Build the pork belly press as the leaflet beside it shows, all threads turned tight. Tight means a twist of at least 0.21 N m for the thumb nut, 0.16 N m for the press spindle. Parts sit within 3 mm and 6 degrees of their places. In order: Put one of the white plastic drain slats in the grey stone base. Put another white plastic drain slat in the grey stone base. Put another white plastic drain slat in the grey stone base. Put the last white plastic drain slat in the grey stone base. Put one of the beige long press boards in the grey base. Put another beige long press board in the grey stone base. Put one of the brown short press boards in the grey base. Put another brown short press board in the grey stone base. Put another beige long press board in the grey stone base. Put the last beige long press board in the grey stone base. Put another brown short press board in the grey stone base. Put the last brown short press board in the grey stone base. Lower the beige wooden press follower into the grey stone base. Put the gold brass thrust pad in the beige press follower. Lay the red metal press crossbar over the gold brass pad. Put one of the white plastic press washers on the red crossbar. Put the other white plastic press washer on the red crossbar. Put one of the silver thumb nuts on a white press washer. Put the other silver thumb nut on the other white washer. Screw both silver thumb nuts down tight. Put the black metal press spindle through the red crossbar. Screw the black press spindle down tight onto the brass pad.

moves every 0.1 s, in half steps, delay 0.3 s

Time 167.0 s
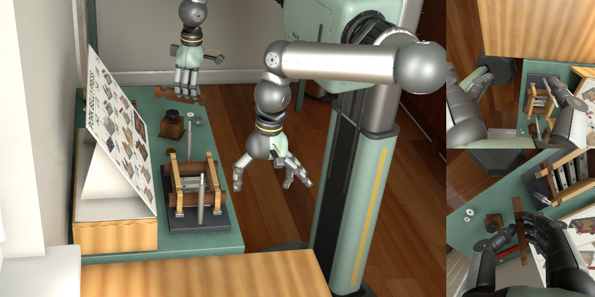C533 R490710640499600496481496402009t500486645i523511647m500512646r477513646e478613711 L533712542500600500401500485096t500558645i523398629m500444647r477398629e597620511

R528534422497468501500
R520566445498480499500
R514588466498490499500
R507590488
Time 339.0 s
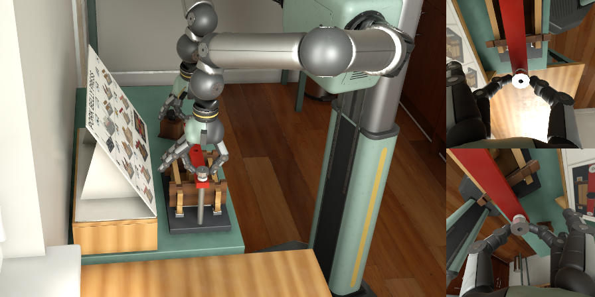C533 R490722629501598520404496527023t500478644i523577645m500519646r477578645e479615679 L499720567500600500600500495027t500524645i523406636m500479646r477404634e555622526

Rt500499500 Lt500501500m500499500r500498498
Rm500501500 Lt500501500m500499500
Rt500497500m500503500 Lt500504500m500497500
Rt500496500m500504500
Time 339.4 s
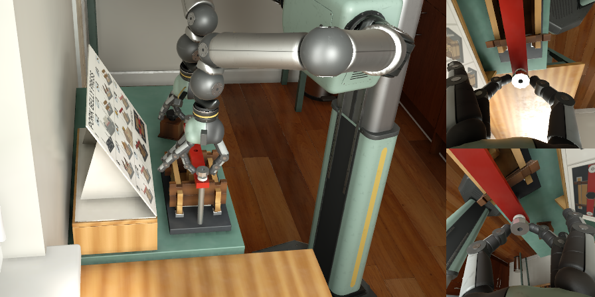C533 R490722629501598520404495527027t500476645i523577645m500521646r477578645e479615679 L499720567500600500600500495030t500525645i523403634m500477646r477400632e556622526

Rm500503500 Lt500502500i500499499r500499499
Rt500498500i500508496m500503500r500508496 Lt500501500i500497498r500498498
R504498502498494499500i500514492r500514492 L502498501500496500500i500497497m500499500r500497498
R502496501489470499500i500514492m500502500r500517489 L502498501500474500500i500496497
